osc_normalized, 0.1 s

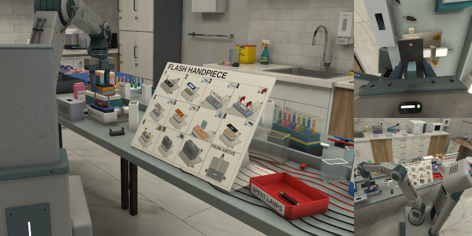R 534 -250 133, 0 1 -100, 35 -94 -1, 48. Base. Camera -893 -50 384, 91 -34 -25, -34 -94 2

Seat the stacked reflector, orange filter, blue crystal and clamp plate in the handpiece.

[-0.015, -0.006, -0.002, 0.000, 0.000, 0.000, 0.34, 0.000, 0.000, 0.000]
